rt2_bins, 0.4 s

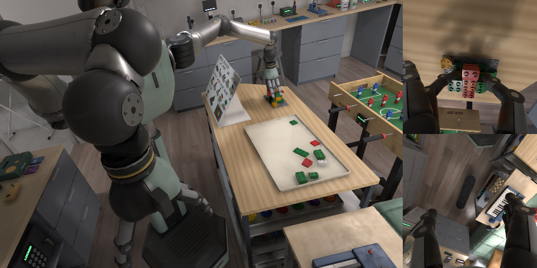R 631 -263 1284, 0 0 -100, 0 100 0, 126, tips 0 -75 145, 23 74 147, 0 74 147, -23 74 147. L 109 798 883, 1 -1 -100, -83 56 -2, 48, tips 0 34 145, 23 -100 132, 0 -32 146, -23 -98 133. Base. Camera 870 -324 1631, -65 47 -60, 68 71 -17

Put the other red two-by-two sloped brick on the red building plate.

0 128 128 128 128 128 128 0 128 128 128 128 128 128 128 128 128 128 128 128 152 107 150 128 128 136 157 128 128 128 128 126 126 128 128 128 128 127 127 128 128 128
